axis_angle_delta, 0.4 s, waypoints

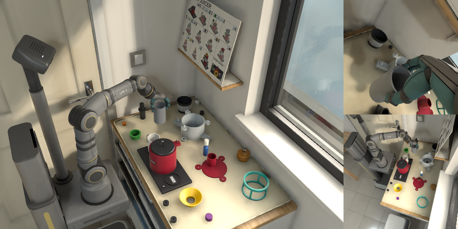R 456 160 185, 0 0 -100, 100 -4 0, 53, tips 13 5 105, 18 71 105, 3 71 105. Base. Camera -72 -1032 1177, 35 70 -62, 89 -45 0

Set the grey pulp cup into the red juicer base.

position: 0.2 -14.3 6.8; rotation: -0.07 0.03 -1.00 3.5; gripper: 3.8; thumb: 0.1 2.1 -0.2; index: -0.1 -1.4 -0.1; middle: 0.1 -0.8 -0.1
base: 0.0 0.0 0.0
